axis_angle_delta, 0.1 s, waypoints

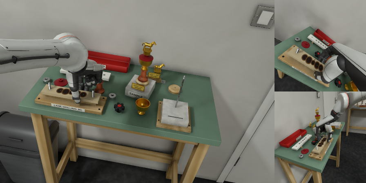R 707 -35 912, 0 0 -100, 98 18 0, 43, tips 21 33 176, 33 98 178, 9 98 178, -15 57 92, -30 56 83. Camera 79 -402 1513, 76 18 -62, 31 -94 11

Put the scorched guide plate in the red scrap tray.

position: 0.0 0.1 1.4; rotation: -0.02 -0.05 1.00 0.5; gripper: 2.7; thumb: 0.4 3.7 -1.1; index: -0.2 -1.7 -0.4; middle: -0.1 -1.8 -0.6; ring: 0.0 0.1 -0.6; little: 0.1 0.2 -0.6
